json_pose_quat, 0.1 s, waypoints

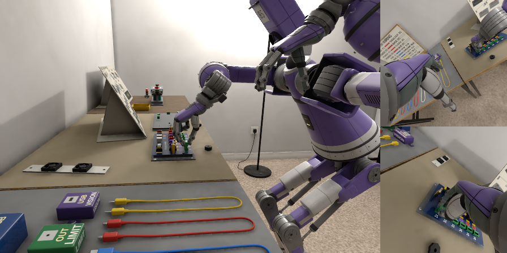R 559 142 45, 0 0 -100, 100 1 0, 6, tips 16 37 124, 24 58 125, 7 58 124, -10 43 56. L 348 368 259, 0 0 -100, -100 0 0, 96, tips 15 12 123, 21 -106 124, 4 -106 125, -13 -107 122. Base. Camera 633 942 317, -10 -96 -26, -99 10 1
{"right": {"position": [0.559, 0.142, 0.045], "rotation": [0.001, 0.703, 0.711, 0.002], "gripper": 0.006, "thumb": [0.016, 0.037, 0.124], "index": [0.024, 0.058, 0.125], "middle": [0.007, 0.058, 0.124], "ring": [-0.010, 0.043, 0.056]}, "left": {"position": [0.348, 0.368, 0.259], "rotation": [0.000, 0.706, -0.708, -0.001], "gripper": 0.096, "thumb": [0.015, 0.012, 0.123], "index": [0.021, -0.106, 0.124], "middle": [0.004, -0.106, 0.125], "ring": [-0.013, -0.107, 0.122]}, "base": [0.000, 0.000, 0.000]}

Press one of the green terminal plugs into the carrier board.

{"right": {"position": [0.559, 0.142, 0.050], "rotation": [-0.001, 0.705, 0.710, 0.000], "gripper": 0.000, "thumb": [0.017, 0.054, 0.117], "index": [0.022, 0.049, 0.122], "middle": [0.006, 0.048, 0.120], "ring": [-0.010, 0.042, 0.056]}, "left": {"position": [0.348, 0.367, 0.259], "rotation": [-0.001, 0.703, -0.711, 0.001]}}
